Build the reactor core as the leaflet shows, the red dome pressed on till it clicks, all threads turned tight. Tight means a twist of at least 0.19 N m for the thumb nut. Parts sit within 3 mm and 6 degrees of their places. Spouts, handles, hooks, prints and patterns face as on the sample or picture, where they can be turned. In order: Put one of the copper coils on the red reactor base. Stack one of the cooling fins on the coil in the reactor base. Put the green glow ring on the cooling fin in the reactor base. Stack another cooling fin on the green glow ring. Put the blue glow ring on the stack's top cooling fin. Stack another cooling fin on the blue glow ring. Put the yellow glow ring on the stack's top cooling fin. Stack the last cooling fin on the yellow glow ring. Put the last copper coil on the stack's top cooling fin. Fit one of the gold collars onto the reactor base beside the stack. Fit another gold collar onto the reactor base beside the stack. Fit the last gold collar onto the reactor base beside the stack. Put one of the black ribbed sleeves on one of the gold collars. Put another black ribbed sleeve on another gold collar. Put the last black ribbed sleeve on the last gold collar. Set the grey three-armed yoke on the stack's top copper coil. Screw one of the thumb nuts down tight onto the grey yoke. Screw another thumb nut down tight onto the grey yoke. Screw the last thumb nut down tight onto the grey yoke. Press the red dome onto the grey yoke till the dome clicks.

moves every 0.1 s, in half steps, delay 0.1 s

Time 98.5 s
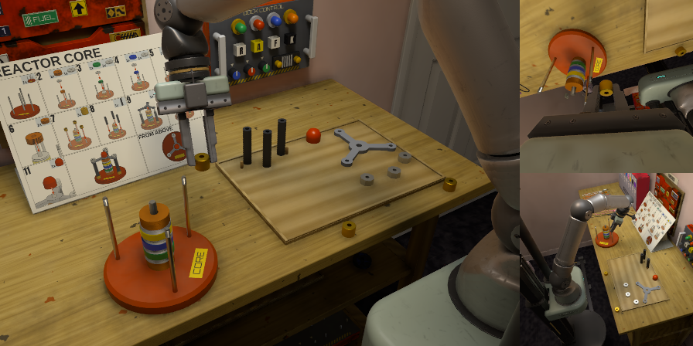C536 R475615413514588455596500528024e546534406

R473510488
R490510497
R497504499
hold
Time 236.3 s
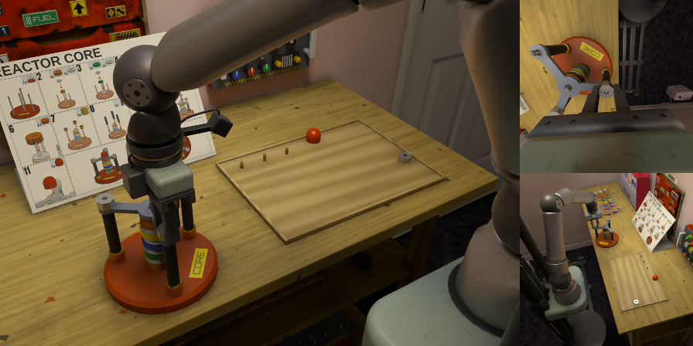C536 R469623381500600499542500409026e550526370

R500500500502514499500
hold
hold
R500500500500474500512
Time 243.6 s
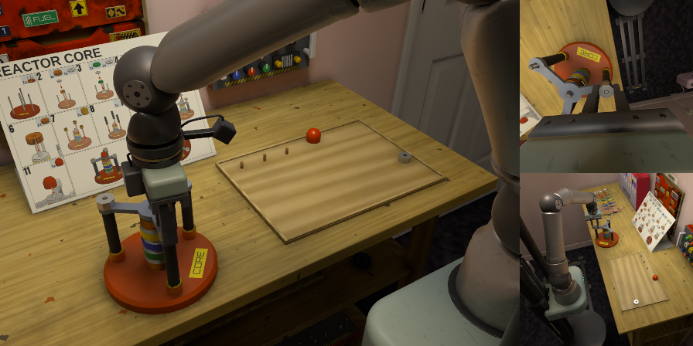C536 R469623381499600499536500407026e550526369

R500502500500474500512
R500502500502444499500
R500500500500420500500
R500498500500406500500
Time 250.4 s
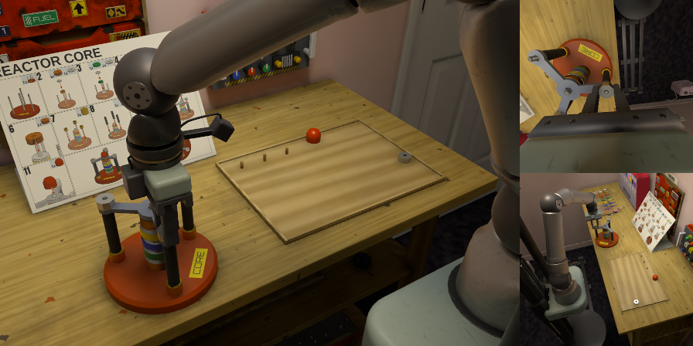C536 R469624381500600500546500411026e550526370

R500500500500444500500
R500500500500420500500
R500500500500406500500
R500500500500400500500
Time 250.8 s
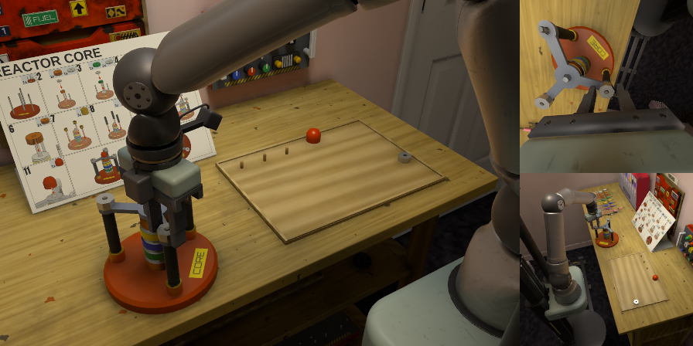C536 R469624381500600500587500450038e550526373

R500500500500398500500e501498510
R500500500500398500500
R500500500500398500500
R501500502500398500500
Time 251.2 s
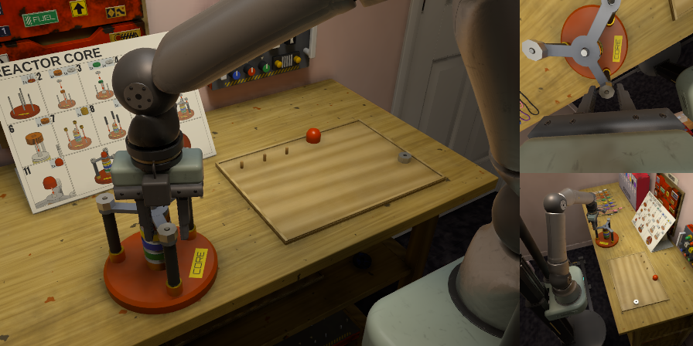C536 R469624381500600500597500526038e550526376

R500500500500398500500
R500500500500398500500
R500500500500400500500
R500500500500412500500
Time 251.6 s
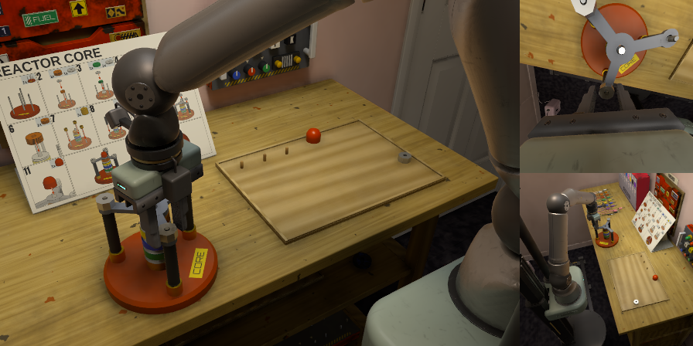C536 R469624381500600500550500586038e550525380

R500500500500428500500
R500500500500458500500
R500500500500486500500
hold
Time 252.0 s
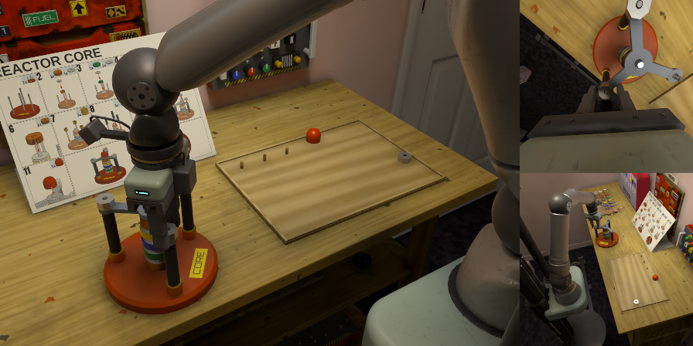C536 R469624381500600500518500598038e550526382

hold
R500500500500514500462
R500500500500530500500
R500500500500546500500
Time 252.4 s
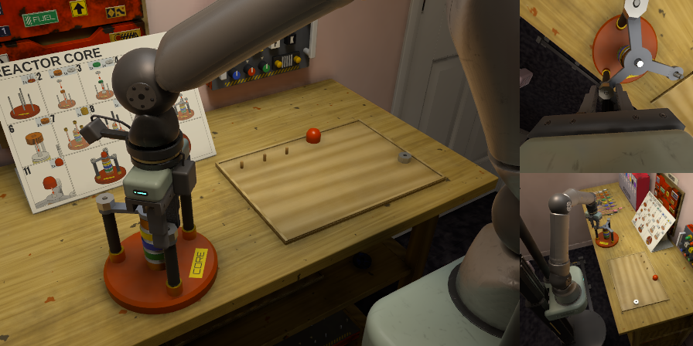C536 R469624381500600500528500596026e550526381

R500500500500558500500
R500500500500556500500
R500500500500548500500
R500500500500542500500
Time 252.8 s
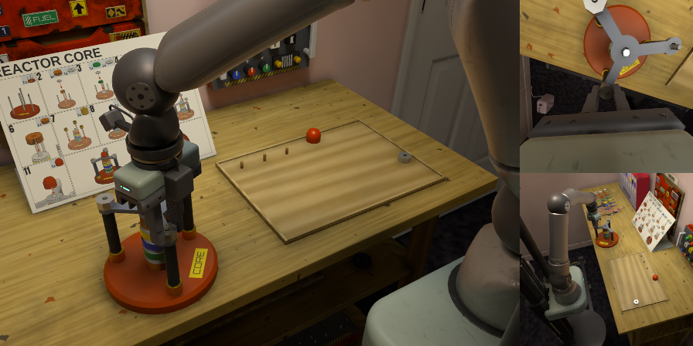C536 R469624381500600500564500577026e550525379

R500500500500538500500
R499500498500536500500
R499500498500536500500
R499500498500536500500
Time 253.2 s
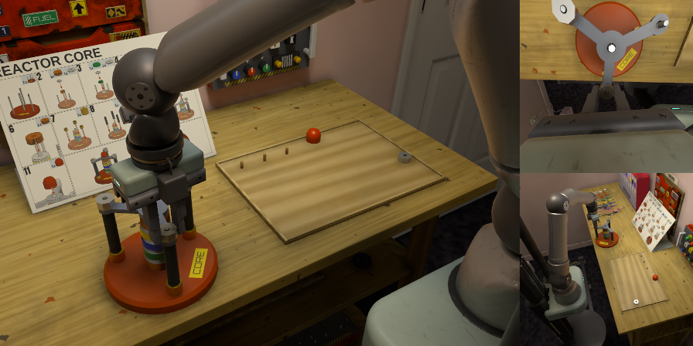C536 R469624381500600500584500555026e550525378

R499500498500536500500
R499500498500536500500
R499500498500536500500
R499500498500536500500
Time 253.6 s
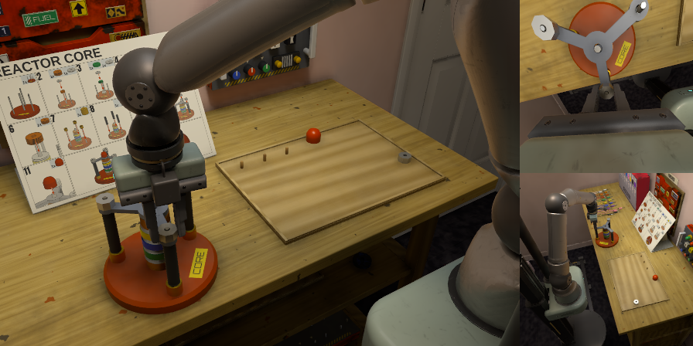C536 R469624381500600500596500529026e550525377

R499498498500534500500
R499498498500534500500
R499498498500536500500
R499498498500536500500
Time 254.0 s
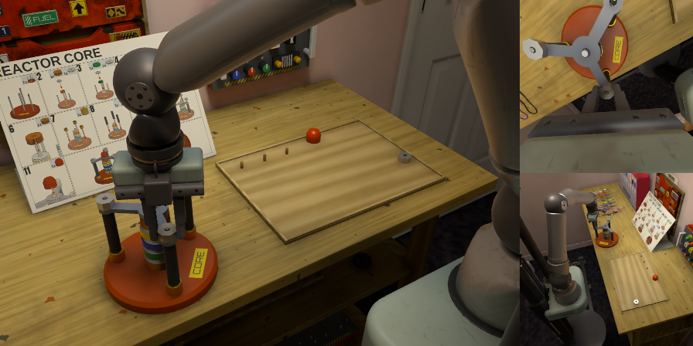C536 R469624381500600500600500502026e550525375

R499498498500536500500
R499498498500536500500
R499498498500536500500
R497498499500536500500
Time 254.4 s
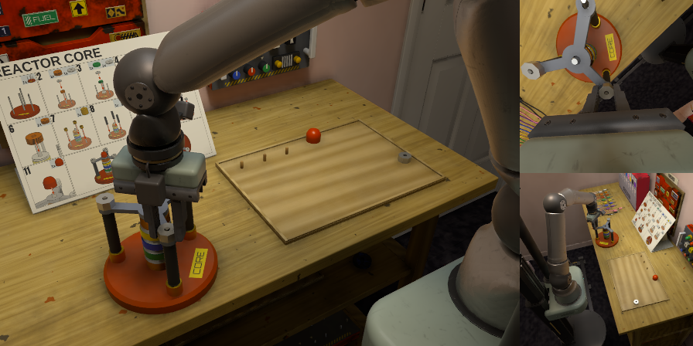C536 R469624381500600500597500474026e550525374

R497498499500536500500
R497498499500536500500e499500485
R497498499500538500500
R497498499500538500500
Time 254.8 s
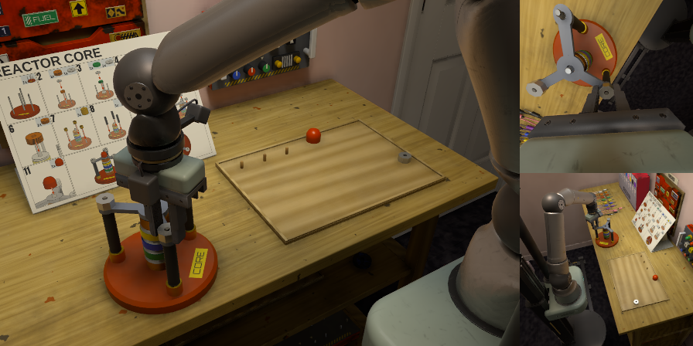C536 R469624381500600500586500449026e550526372

R500500500500494500500
hold
hold
hold
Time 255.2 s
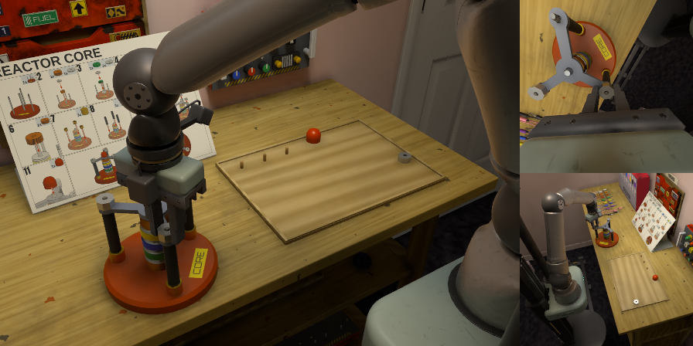C536 R469624381500600500587500451025e550526372

hold
R500500500500506500500
R500500500500510500500
R500500500500510500500
hold
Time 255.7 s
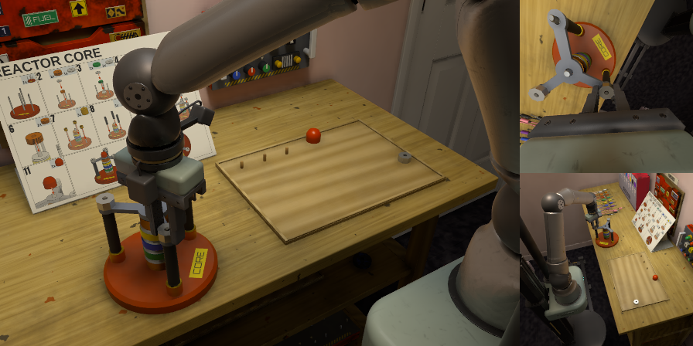C536 R469624381500600500585500447025e550526372

hold
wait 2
R500500500500514500500
R500500500500524500500
R500500500500518500500
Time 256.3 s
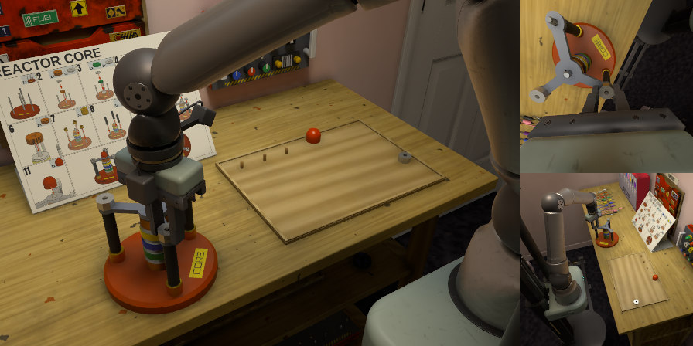C536 R469624381500600500582500442026e550526371

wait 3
R500500500500504500500
hold
hold
R500500500500504500512
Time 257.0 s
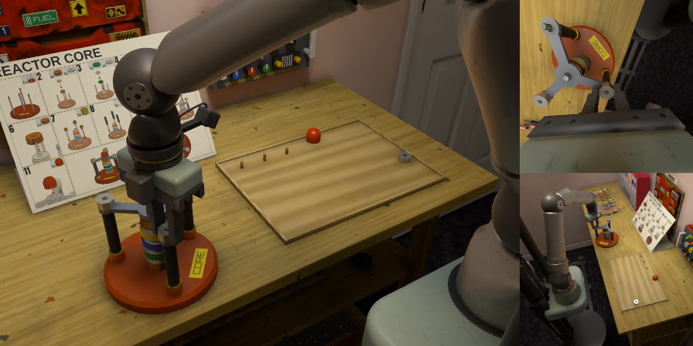C536 R469624381500600500579500439025e550526371

hold
hold
hold
hold
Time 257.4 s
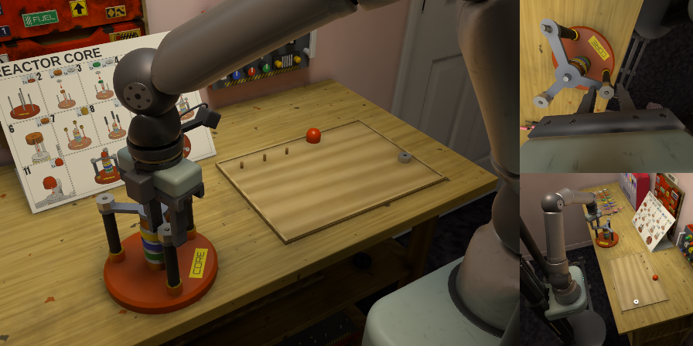C536 R469624381500600500578500437037e550526371

hold
R506488504
R515476512
R537476532
R560484551500502500507
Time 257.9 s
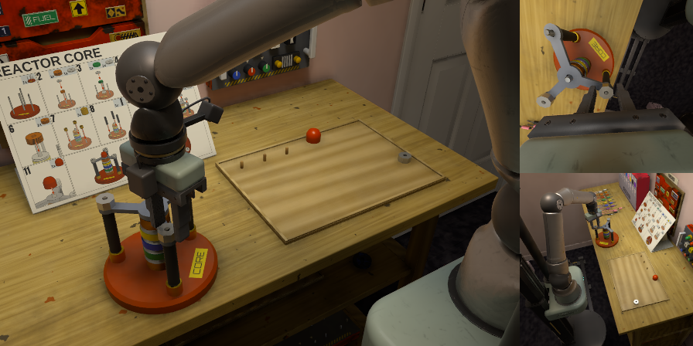C536 R472621383500600500578500438037e554523373

R575496563
R580506565500504500500
R580514565
R580516565499504498500
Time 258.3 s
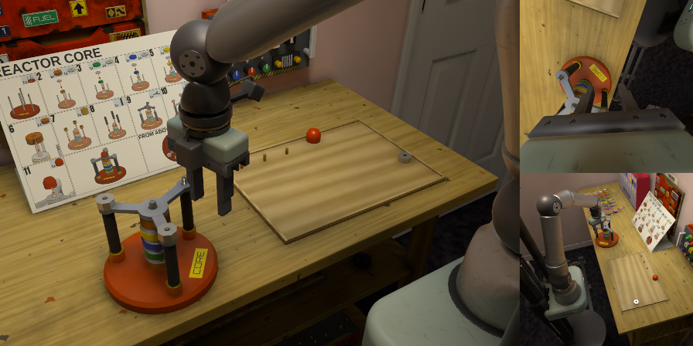C536 R488621397500600500577500436044e567519377

R581516567499506498500
R579516568500506500500
R581516567502506499500
R581518567502506499500
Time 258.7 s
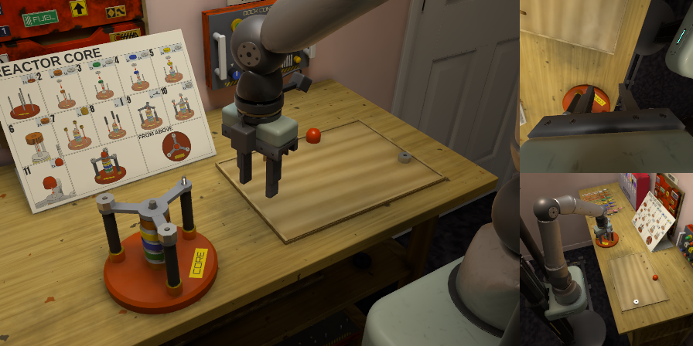C536 R506624413500600499574500433044e576516381

R580518565500506500500
R580516565499506498500
R579516568
R579518568502504499500
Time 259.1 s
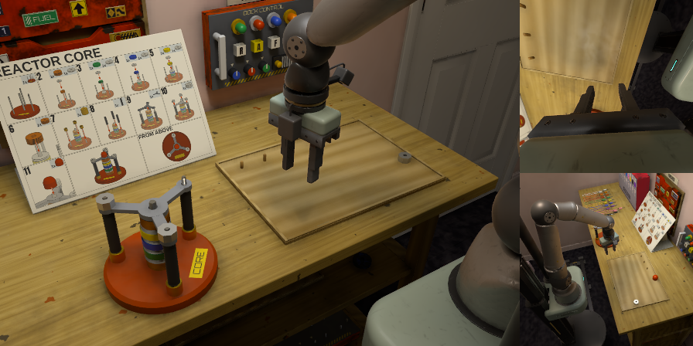C536 R523628428500600499571499429044e581516383

R581516567502506499500
R580516565500506500500
R578518566500506500500
R581518567500506500500
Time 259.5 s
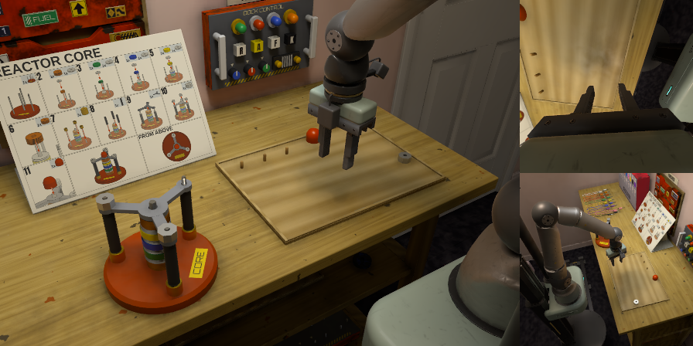C536 R541632443500600499568500427044e582516387

R581516567501506497500
R581516567502506499500e475508530
R581518567500506500500
R579518568
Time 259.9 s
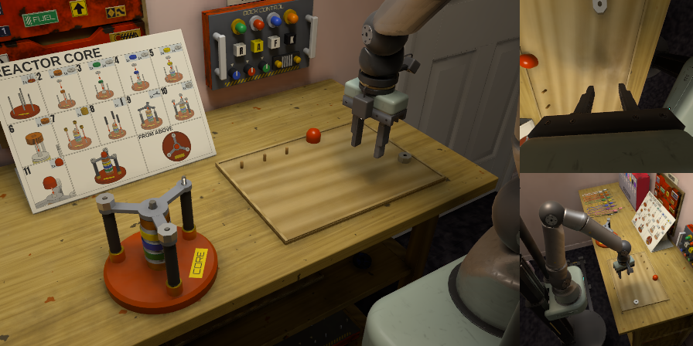C536 R559636458500600499565500424044e576518394

R578520566502504499500
R577524564502504499500
R568534555
R553542543
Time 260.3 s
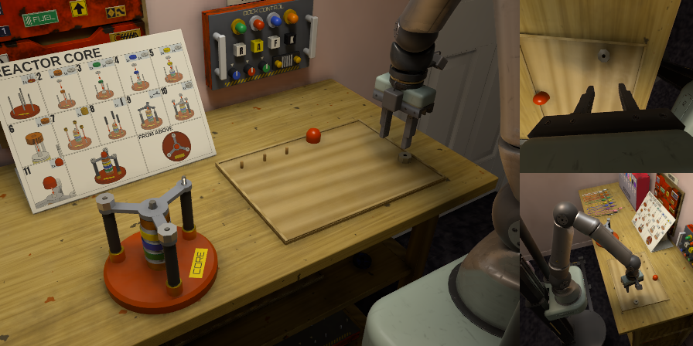C536 R576641473500600499562500422044e571523407

R530536525
R513526512502502499500
R503514503
hold
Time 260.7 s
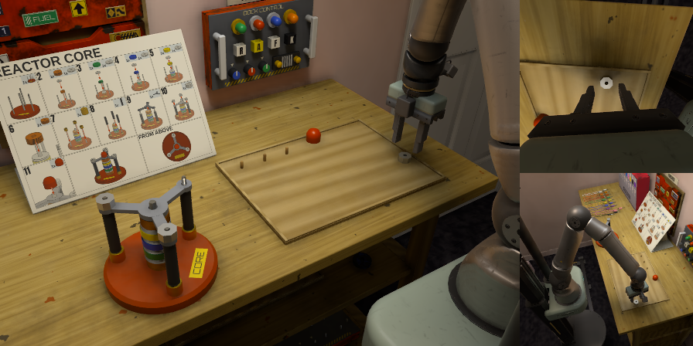C536 R581648478500600500562500421044e570526414

hold
hold
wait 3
R500508500
R500518500
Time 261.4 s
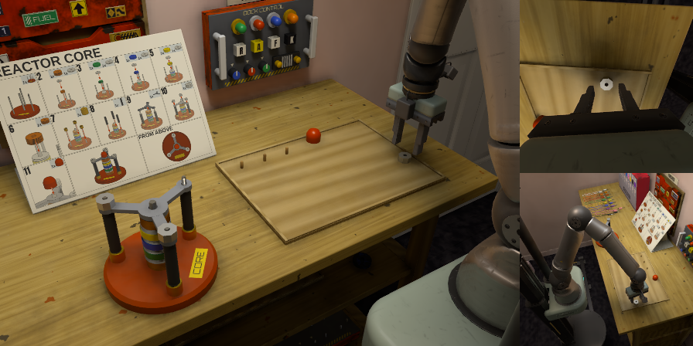C536 R581648478500600500562500421044e570526415

R500528500
R500530500
R500524500
R500516500
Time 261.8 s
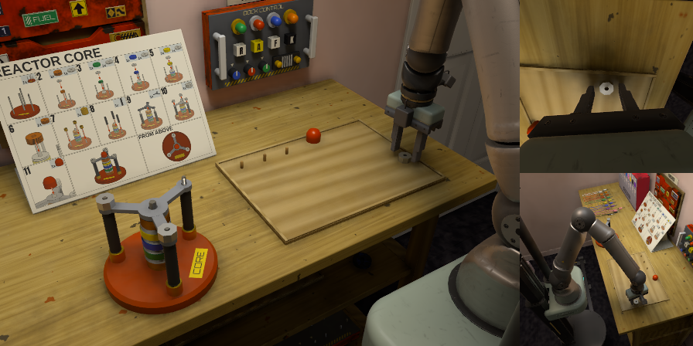C536 R581654478500600500562500421044e568528419

hold
hold
R500500500500500500469
hold
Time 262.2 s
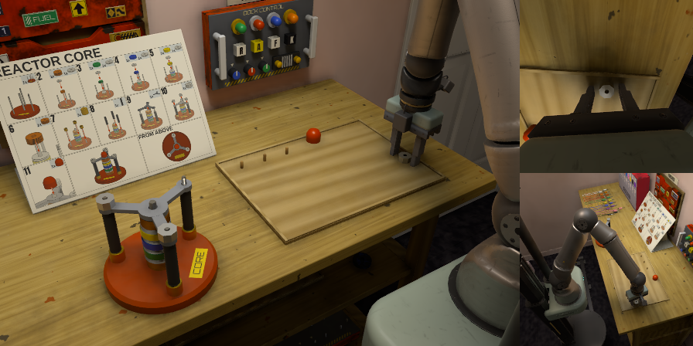C536 R581656478500600500562500421044e568529419

hold
hold
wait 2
R499486498
R494472496
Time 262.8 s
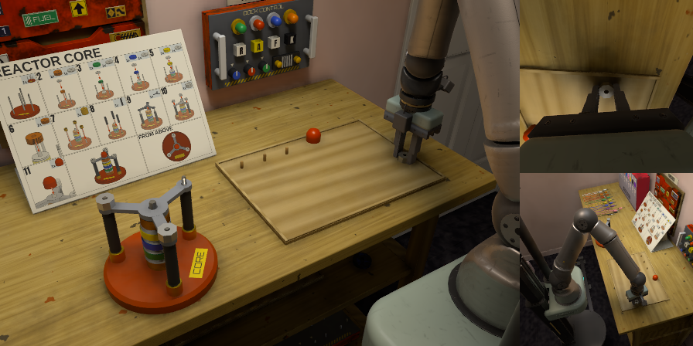C536 R581655478500600500562500421025e568528419

R471460485500498500500
R448454472500494500500
R430456459500486500500
R420464454498478501500
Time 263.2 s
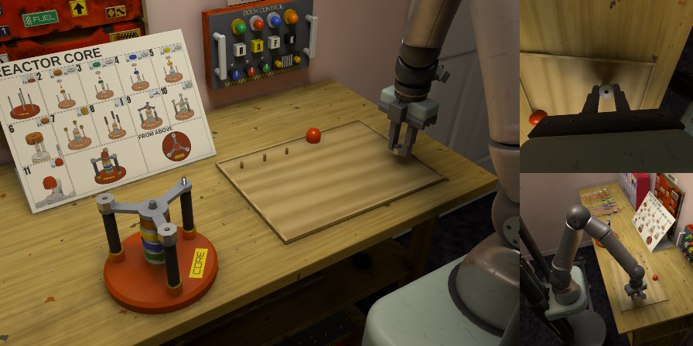C536 R573646473500600500565500424025e569523407

R415470451497472499500
R413474452500468500500
R415476451500466500500
R415476451498466501500
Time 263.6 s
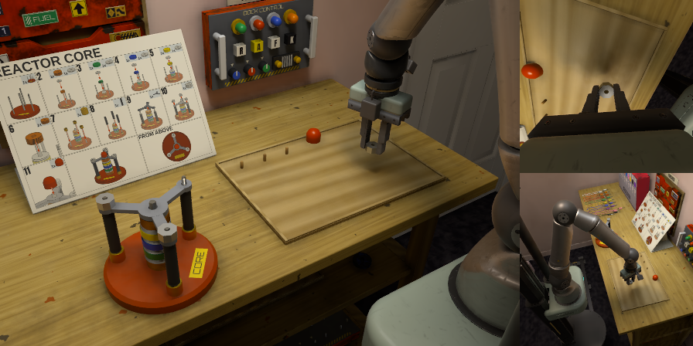C536 R555640462500600500580500440025e571519396

R413474452498466501500
R413474450500466500500
R413476450501466502500
R415476451500466500500
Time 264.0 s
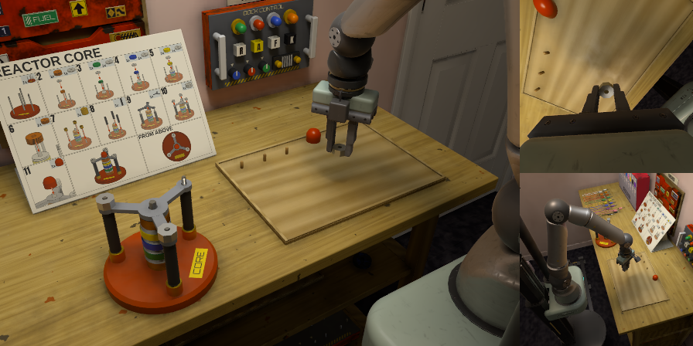C536 R536634451501600500593499463025e572518390

R415476451500468500500
R413476452498466501500
R413474452498466501500
R415476451500468500500
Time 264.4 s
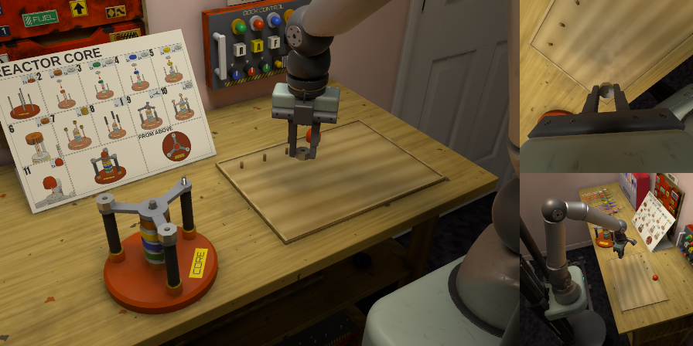C536 R517628439501600500599499488025e569518388

R415476451501466502500e473508484
R415476451499466503500
R413474450500466500500
R413476452500468500500
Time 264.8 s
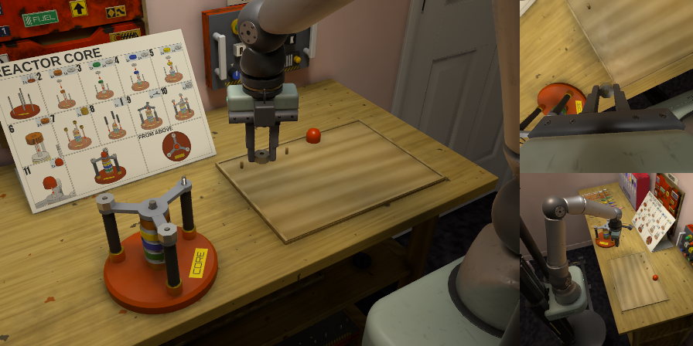C536 R498623428500600500599500514025e563520385

R415478451500472500500
R418478453500476500500
R423482457500484500500
R434492464498492501500
